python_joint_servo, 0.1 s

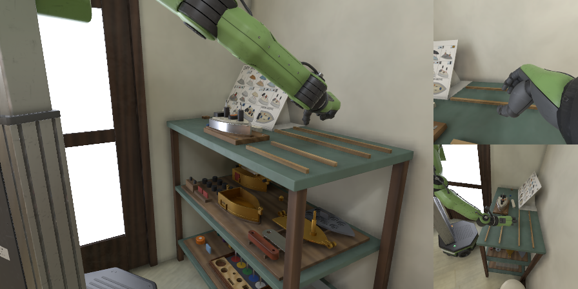R joints -17 58 52 29 103, 411 -621 904, 63 31 -71, 69 -64 33, 37, tips 15 21 124, 24 73 125, 6 73 125, -10 40 66. Torso joints 797. Base. Camera -476 -731 1050, 87 43 -26, 44 -90 -1
arm.servo_j([-0.297, 1.014, 0.908, 0.502, 1.793])
arm.gripper.move(0.037)
arm.move_thumb(0.015, 0.021, 0.124)
arm.move_index(0.024, 0.073, 0.125)
arm.move_middle(0.006, 0.073, 0.125)
arm.move_ring(-0.010, 0.040, 0.066)
torso.move(0.797)
base.move(0.000, 0.000, 0.000)

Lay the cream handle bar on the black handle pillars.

arm.servo_j([-0.184, 0.911, 0.999, 0.232, 1.601])
arm.move_thumb(0.015, 0.020, 0.124)
arm.move_ring(-0.010, 0.041, 0.066)
